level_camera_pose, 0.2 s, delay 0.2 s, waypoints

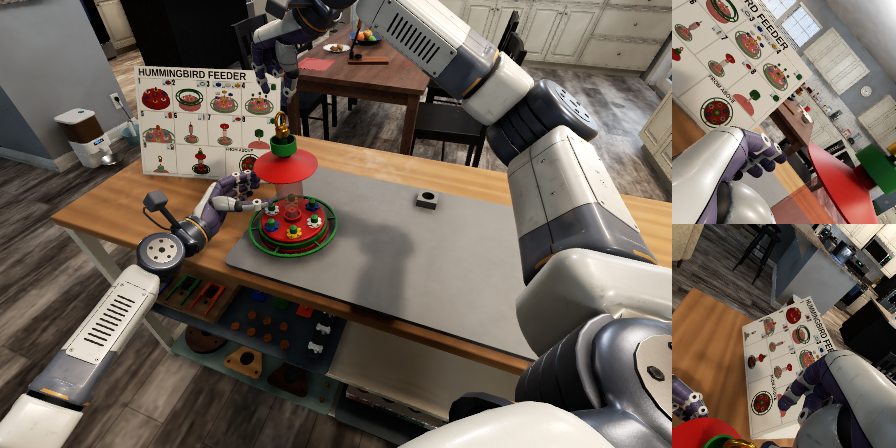R -107 212 564, -14 99 10, -80 -17 57, 18, tips 15 24 124, 16 70 125, 6 43 74, -10 41 66, -21 39 60. L -158 390 514, 91 2 42, 42 0 -91, 84, tips 15 2 125, 21 -97 126, 4 -96 125, -12 -97 122, -28 -98 106. Base. Head -33 44. Camera 547, 0 69 72, 100 0 0
R473553391486599510420483557018t500500500i500500500m500500500r500500500l500500500 L460598378591502542542500409084t500500500i500500500m500500500r500500500l500500500 B500500500 E500500

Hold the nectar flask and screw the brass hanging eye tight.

R473553391486598510420483557017 L473598385591501542542500409084l500499500 E502500
